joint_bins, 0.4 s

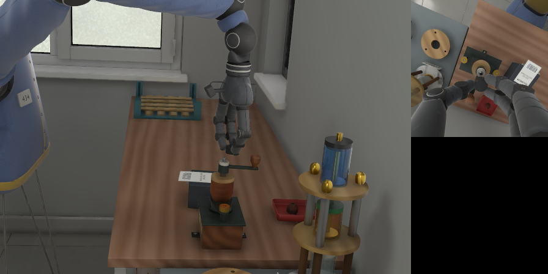R joints 135 38 -127 103 -77 32 33, 751 -280 255, -1 0 -100, -42 91 0, 19, tips 0 -21 176, 15 20 178, -15 20 178. Torso joints 531. Base. Camera 703 -1702 737, -1 95 -31, 100 3 6

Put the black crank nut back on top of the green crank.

128 128 128 128 128 128 128 7 128 128 128 128 128 128 128 128 128 128 128 128 128
